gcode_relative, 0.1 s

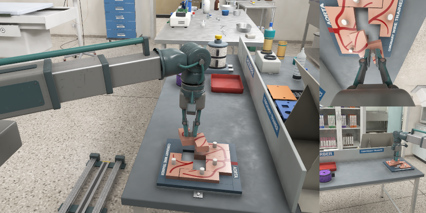R 649 310 94, 0 0 -100, -100 -6 0, 12. Base. Camera 666 -429 537, -13 89 -44, 99 15 -1

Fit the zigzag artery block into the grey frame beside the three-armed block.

G91 G1 X0.8 Y-5.0 Z-0.8 A-0.3 B0.0 C-1.5 S0.3
